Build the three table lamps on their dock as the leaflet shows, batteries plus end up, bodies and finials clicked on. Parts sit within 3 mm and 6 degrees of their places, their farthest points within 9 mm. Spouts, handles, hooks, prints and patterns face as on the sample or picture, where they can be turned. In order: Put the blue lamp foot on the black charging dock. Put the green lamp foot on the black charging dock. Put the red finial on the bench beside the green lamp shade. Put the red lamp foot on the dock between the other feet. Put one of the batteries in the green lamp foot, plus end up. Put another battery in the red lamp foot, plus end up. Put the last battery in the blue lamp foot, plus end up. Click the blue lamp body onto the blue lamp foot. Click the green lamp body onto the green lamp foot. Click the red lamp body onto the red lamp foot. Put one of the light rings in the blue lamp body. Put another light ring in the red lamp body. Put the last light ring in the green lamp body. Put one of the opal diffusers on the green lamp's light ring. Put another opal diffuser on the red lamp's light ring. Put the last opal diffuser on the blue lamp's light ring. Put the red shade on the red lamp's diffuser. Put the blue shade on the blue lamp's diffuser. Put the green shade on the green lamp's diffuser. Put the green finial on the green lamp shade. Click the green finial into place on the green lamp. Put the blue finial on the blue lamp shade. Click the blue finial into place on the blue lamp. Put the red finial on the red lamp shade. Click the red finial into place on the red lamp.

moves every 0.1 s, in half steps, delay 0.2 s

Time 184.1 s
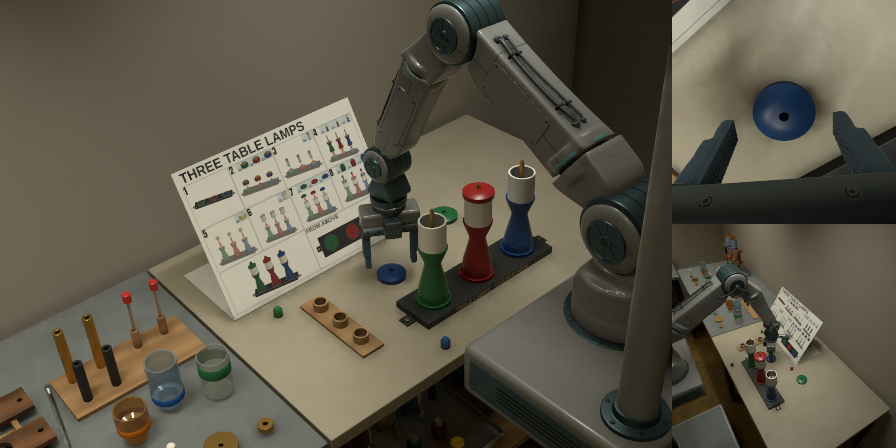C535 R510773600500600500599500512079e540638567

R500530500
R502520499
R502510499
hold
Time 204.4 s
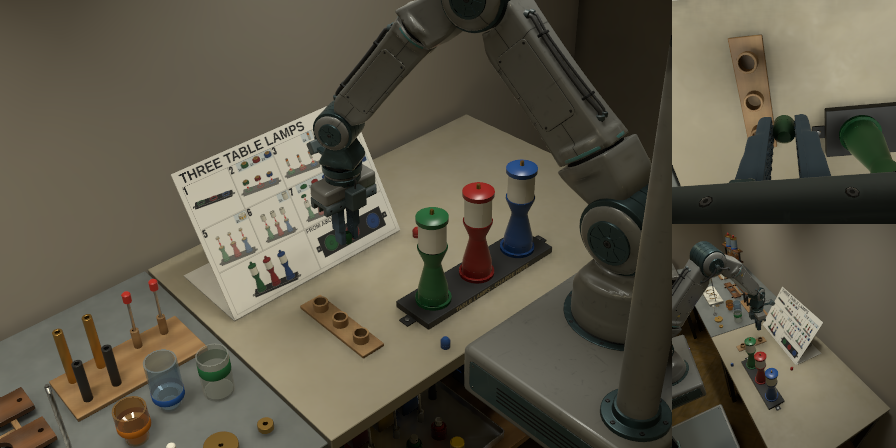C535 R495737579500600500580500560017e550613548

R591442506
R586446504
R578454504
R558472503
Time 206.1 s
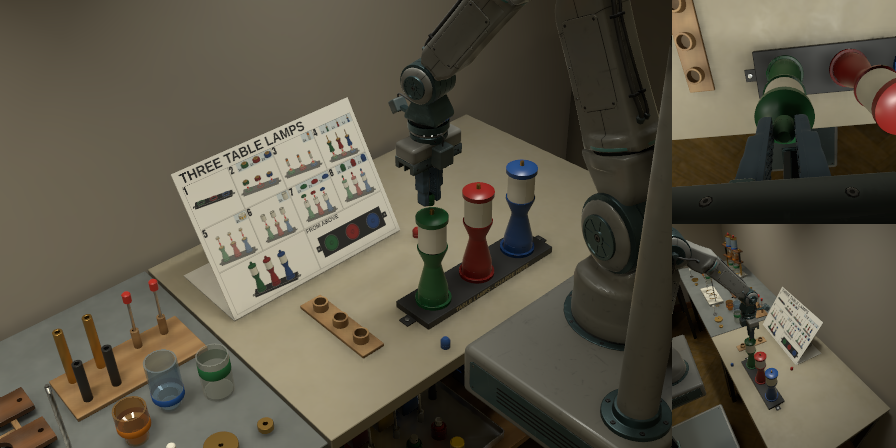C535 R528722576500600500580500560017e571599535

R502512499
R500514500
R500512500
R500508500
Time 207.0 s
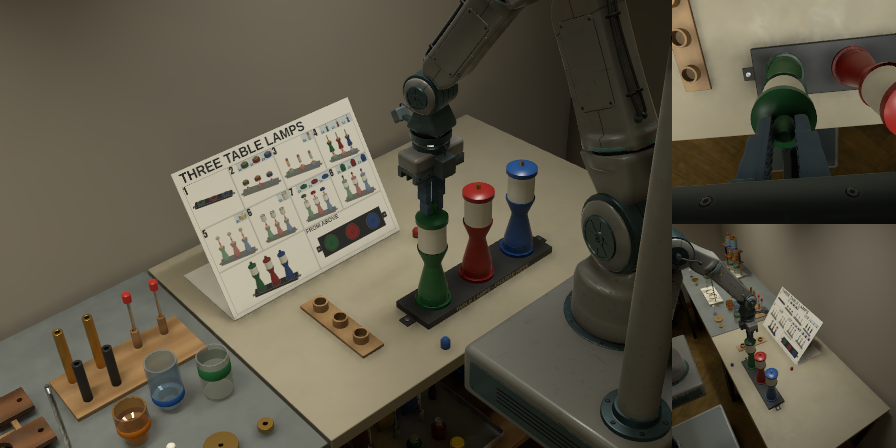C535 R528726576500600500580500560017e570600537

hold
hold
R500494500
R500486500
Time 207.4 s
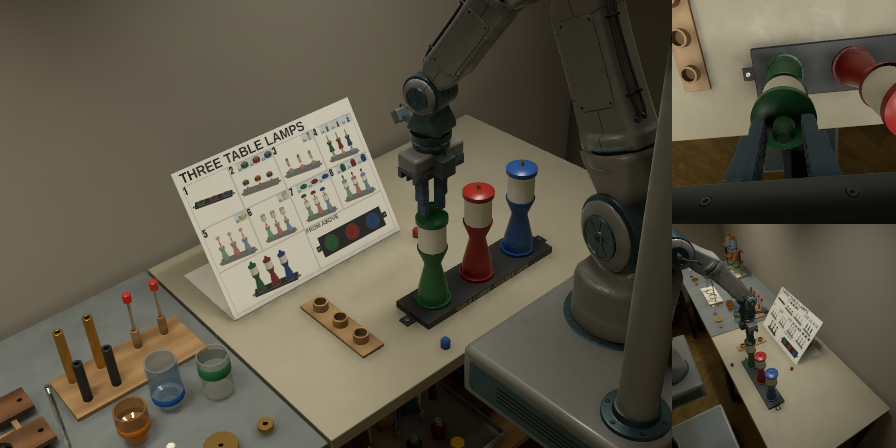C535 R528726576500600500580500560028e570600537

R500478500
R502474499
R502478499
R500488500
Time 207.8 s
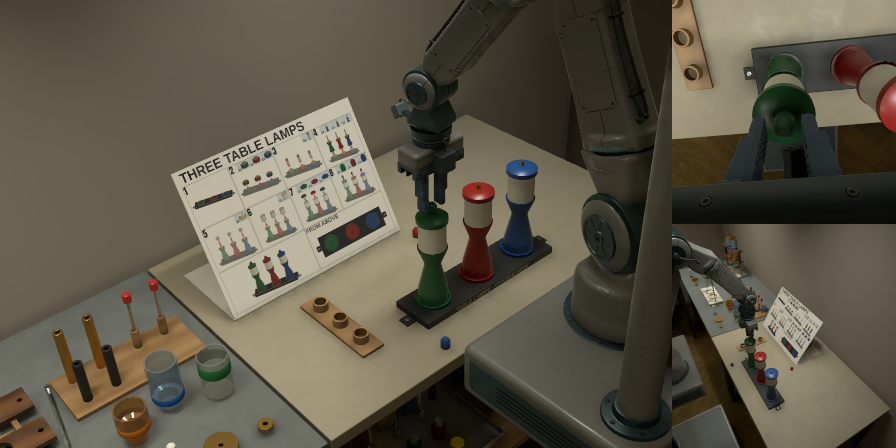C535 R528722576500600500580500560028e571599534

R500496500
hold
R500498500500500500472
hold
R500500500
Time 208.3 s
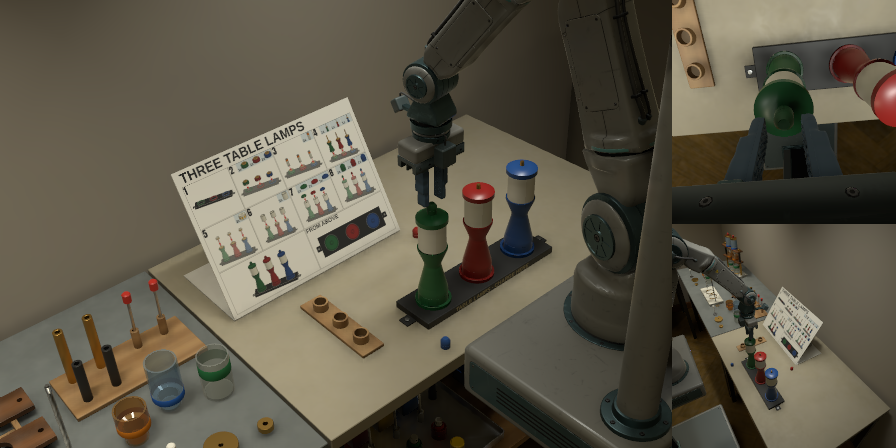C535 R528720576500600500580500560028e572598533

hold
hold
R500508500
R500516500
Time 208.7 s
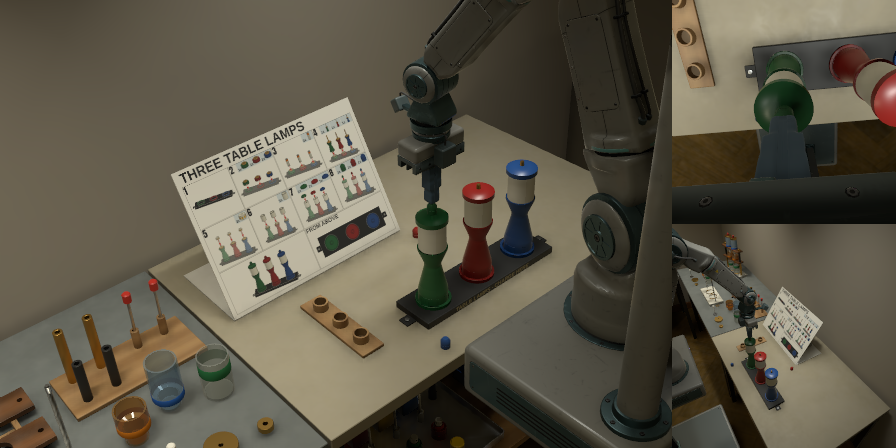C535 R528720576500600500580500560000e572598533

R500520500
R502522499
R500524500
R500528500
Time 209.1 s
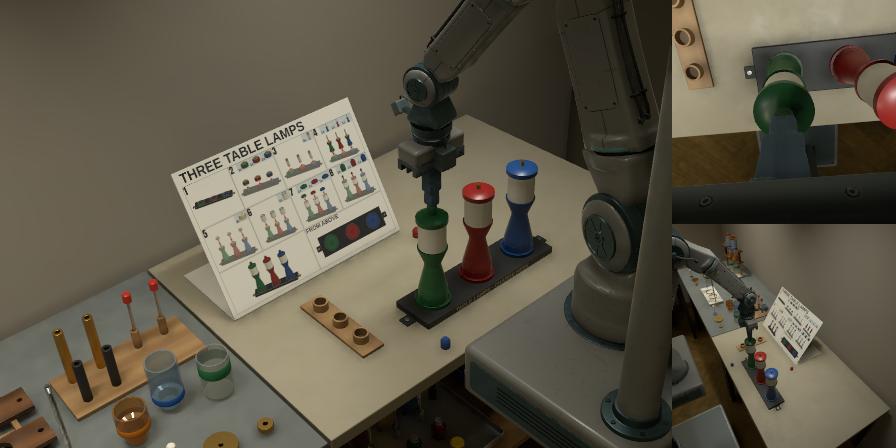C535 R528722576500600500580500560000e571599535

hold
R502528499
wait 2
R502512499
R503496497
R510492486
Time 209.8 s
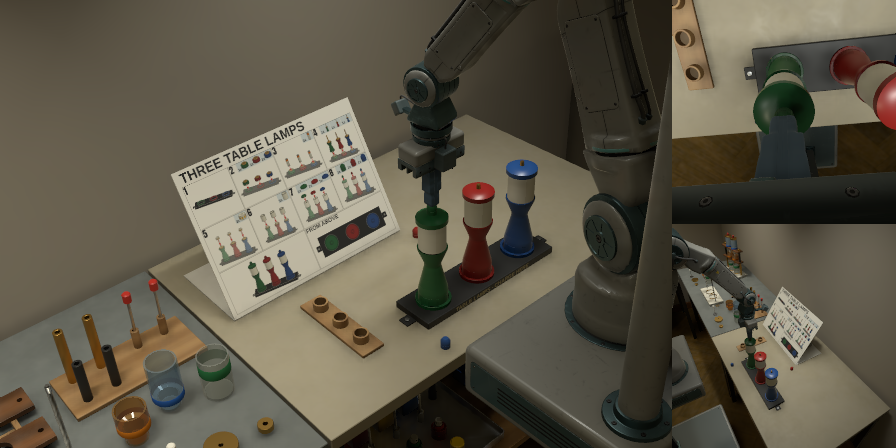C535 R528722576500600501580500560000e571599534

R522494471500500500538
R535518448
R537544432
R523562415
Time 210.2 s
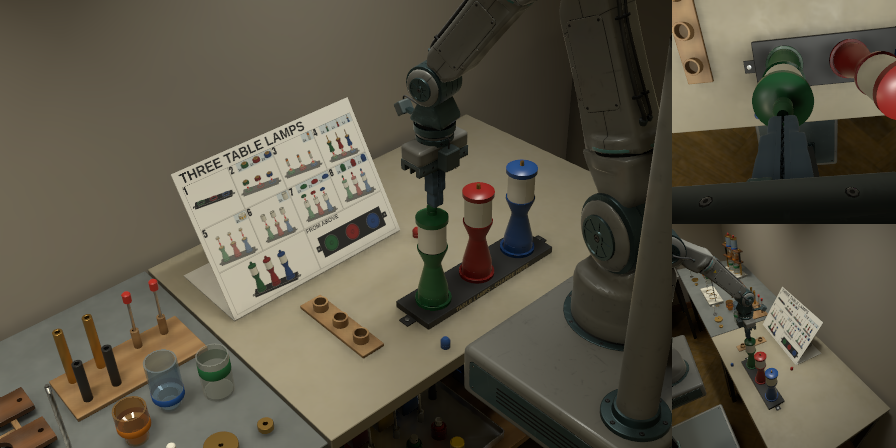C535 R531721572500600500580500560031e573597530

R501568413
R483578421
R476588438
R482602460
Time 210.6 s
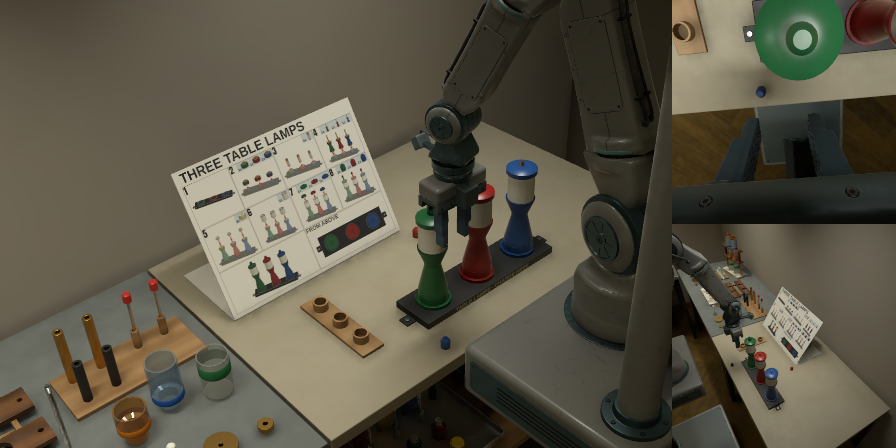C535 R534734555500600500580500560038e566599531

R487610475
R493610487
R496600495
R500578500
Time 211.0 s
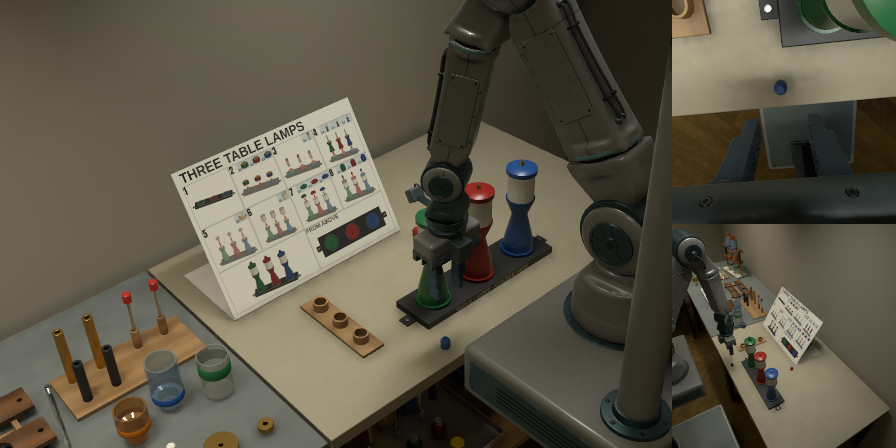C535 R530755547500600500580500560038e543612540

R503552501
R500528500
R500512500
R500504500
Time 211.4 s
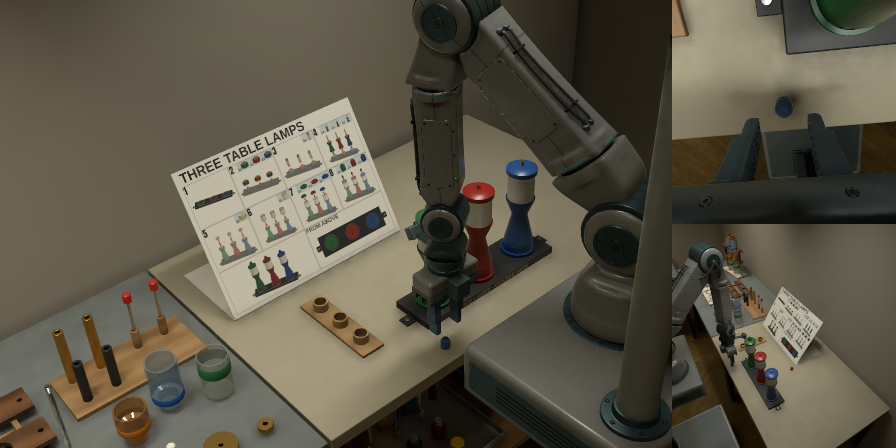C535 R530769547500600500580500560038e532623543

hold
R500500500
hold
R500502500
R500518500
R500534500
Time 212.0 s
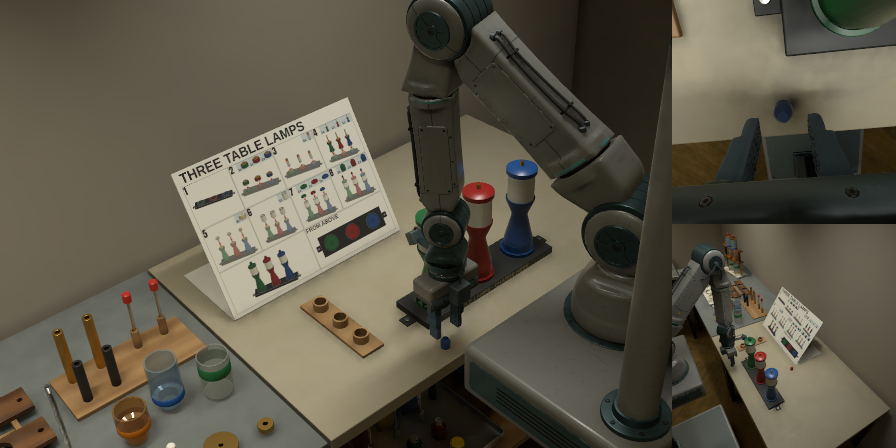C535 R530770547500600500580500560038e531624544

R499540498
R500536500
R500524500
R500512500
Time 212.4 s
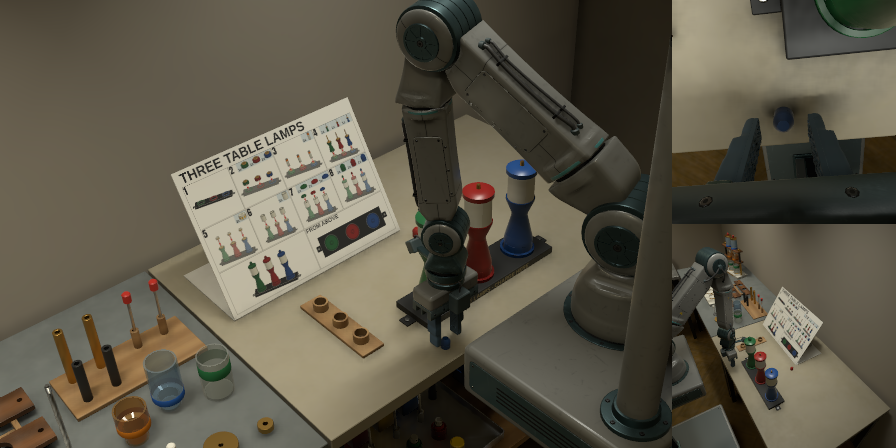C535 R530777547500600500580500560038e526631545

hold
R500500500
R500500500500500500472
hold
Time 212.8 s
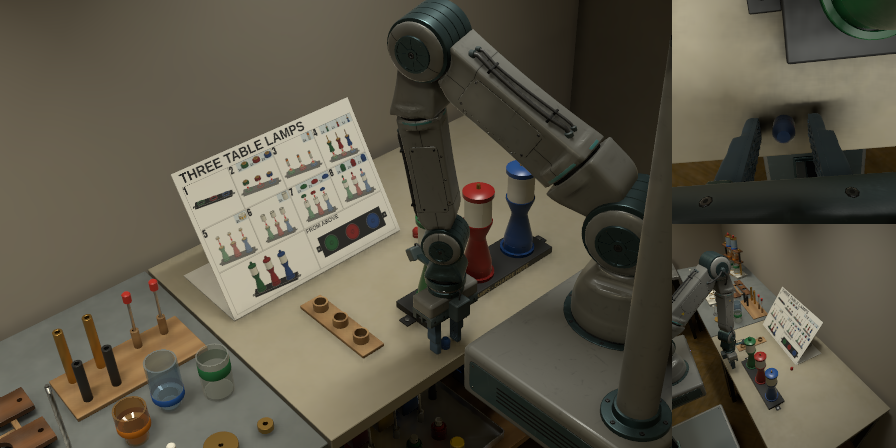C535 R530779547500600500580500560038e525632546

hold
R500500500
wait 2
R500482500
R501458502
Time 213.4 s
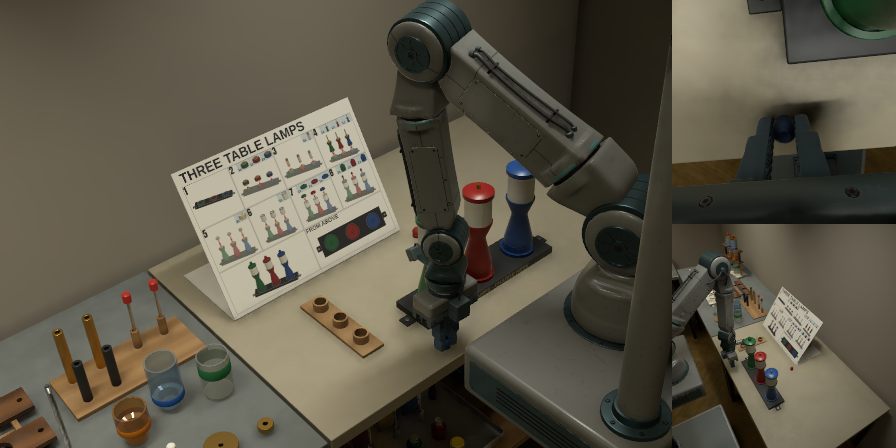C535 R530779547500600500580500560017e524633546

R503428503
R506406504
R510392509
R514390514
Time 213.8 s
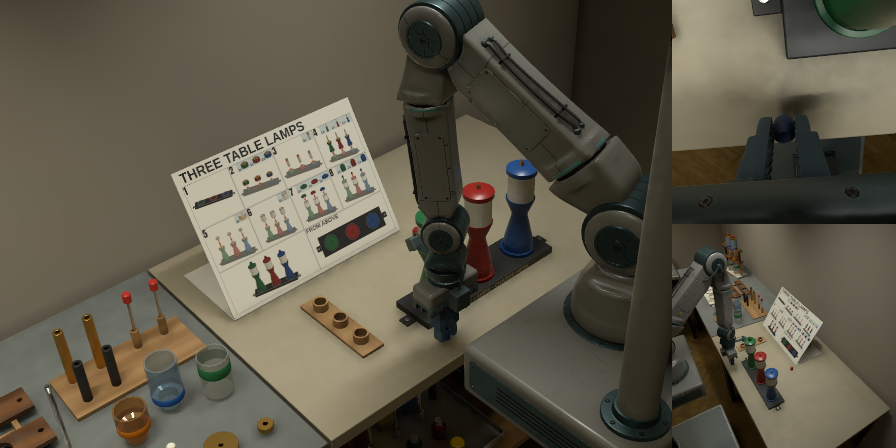C535 R530769547500600500580500560017e535620542

R520392521
R527396529
R540404541
R550416552
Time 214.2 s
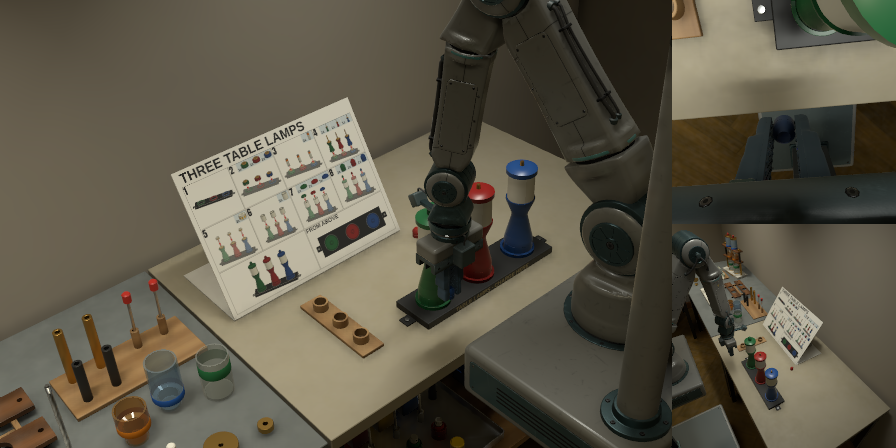C535 R533747550500600500580500560017e560602536

R559436564
R564452573
R567462580
R567466587
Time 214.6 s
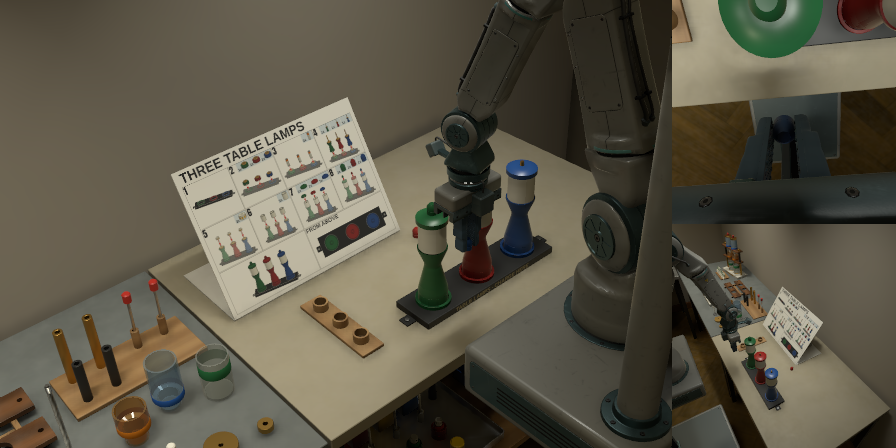C535 R544731561500600500580500560017e577596530

R561468589e534502513
R554466593502500499500e533504520
R549466597
R543466599
